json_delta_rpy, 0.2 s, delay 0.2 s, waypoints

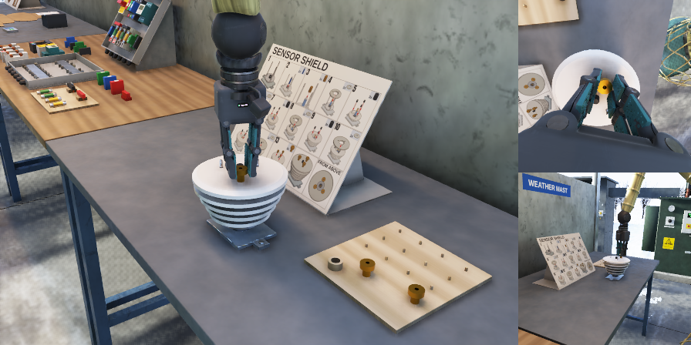R 590 -362 164, 0 1 -100, -67 74 0, 22. Camera -137 -812 555, 78 44 -43, 49 -87 0

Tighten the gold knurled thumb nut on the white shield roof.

{"arm": {"position": {"x": -0.6, "y": -0.6, "z": -0.3}, "rotation": {"roll": 0.0, "pitch": 0.0, "yaw": -0.1}, "grip": 0.31}}
